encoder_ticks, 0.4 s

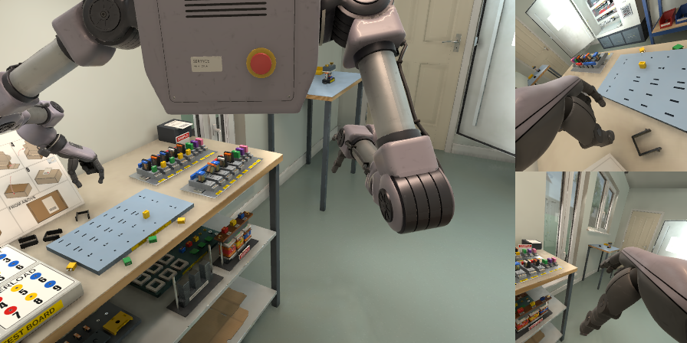R joints -46 11 139 17 -26 17, 316 -239 211, 45 38 -81, 89 -17 41, 96, tips 15 -12 123, 26 105 124, 5 106 125, -16 106 122, -40 102 103. L joints -13 62 83 103 -62 -81, 343 532 105, 1 -2 -100, -52 86 -2, 30, tips 15 -15 124, 23 -77 125, 5 -44 75, -11 -40 67, -27 -38 60. Torso joints 641. Base. Camera -713 -88 655, 90 7 -44, 6 -100 -3
1528,2178,3626,2244,1751,2241,96,15,-12,123,26,105,124,5,106,125,-16,106,122,-40,102,103,1894,2750,2989,3225,1343,1123,30,15,-15,124,23,-77,125,5,-44,75,-11,-40,67,-27,-38,60,641,0,0,2048

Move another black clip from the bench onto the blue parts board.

1528,2179,3626,2243,1753,2242,96,15,-12,123,26,105,124,5,106,125,-16,106,122,-40,102,103,1896,2749,2989,3223,1342,1124,30,15,-16,124,23,-76,126,5,-44,75,-11,-39,66,-27,-38,60,641,-20,23,2082
